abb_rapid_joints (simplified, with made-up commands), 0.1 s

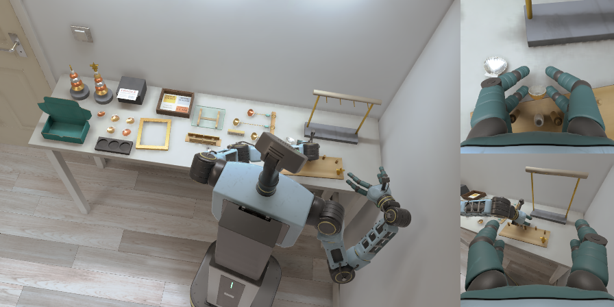R joints -16 22 68 144 -76 93 -116, 332 -331 272, 76 56 -34, 59 -81 0, 112, tips 19 -66 131, 19 66 131, -19 66 131, -19 -66 131. L joints 48 -8 -68 75 4 -91 164, 537 -88 29, 62 9 -78, 14 -99 0, 23, tips 19 20 131, 19 -19 131, -19 -22 131, -19 22 131. Torso joints 696. Base. Camera -602 -61 1608, 51 15 -85, 38 -92 6
T_ROB_R: MoveAbsJ [-15.9,22.2,68.3,143.8,-76.4,92.5,-116.4], v10, fine, tool0;
T_ROB_R: g_MoveTo 111.7;
T_ROB_R: Set_thumb [18.6,-65.9,131.1];
T_ROB_R: Set_index [18.6,65.7,131.2];
T_ROB_R: Set_middle [-18.6,65.7,131.2];
T_ROB_R: Set_ring [-18.6,-65.7,131.2];
T_ROB_L: MoveAbsJ [48.4,-8.1,-67.6,75.4,4.4,-91.3,164.0], v10, fine, tool0;
T_ROB_L: g_MoveTo 23.2;
T_ROB_L: Set_thumb [18.6,19.9,131.3];
T_ROB_L: Set_index [18.6,-19.5,130.9];
T_ROB_L: Set_middle [-18.6,-22.1,131.2];
T_ROB_L: Set_ring [-18.6,22.4,131.4];
Set_torso [695.6];
Set_base [0.0,0.0,0.0];

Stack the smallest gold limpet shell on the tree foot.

T_ROB_L: MoveAbsJ [49.2,-8.2,-66.6,76.3,5.2,-92.7,163.2], v40, fine, tool0;
T_ROB_L: g_MoveTo 24.0;
T_ROB_L: Set_thumb [18.6,20.3,131.4];
T_ROB_L: Set_index [18.6,-20.4,131.1];
T_ROB_L: Set_middle [-18.6,-19.1,131.2];
T_ROB_L: Set_ring [-18.6,18.4,131.3];
Set_base [0.0,0.2,0.0];
